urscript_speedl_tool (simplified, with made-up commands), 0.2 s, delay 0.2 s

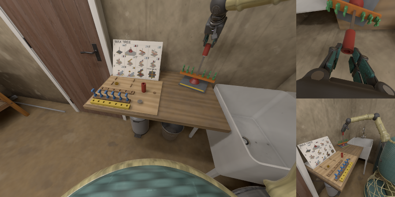R 386 168 692, 36 76 54, -83 -1 56, 32. Base. Camera 477, 0 69 72, 100 0 0

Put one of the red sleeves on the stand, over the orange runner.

speedl(in_tool([0.121, -0.003, 0.147, 0.00, 0.00, 0.00]), a=5)
rq_move(254)
set_base([0.000, 0.000, 0.00])
